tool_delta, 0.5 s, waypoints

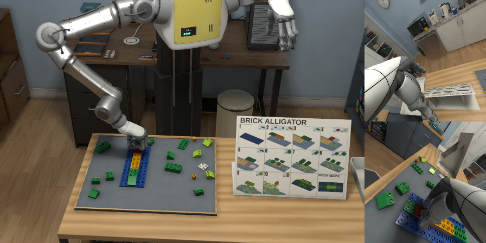R -176 1180 1445, 0 100 0, 100 0 -10, 0, tips 18 40 122, 19 61 124, 7 47 80, -11 44 71. L 325 669 1412, 0 100 0, -36 0 93, 104, tips 9 10 133, 25 -112 135, 6 -113 135, -11 -113 131. Base. Camera 1222, 0 58 81, 100 -1 0

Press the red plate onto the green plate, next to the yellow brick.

R500500504t501509498i501490497m500500498r500500498 L500500500500500500500 B500500500
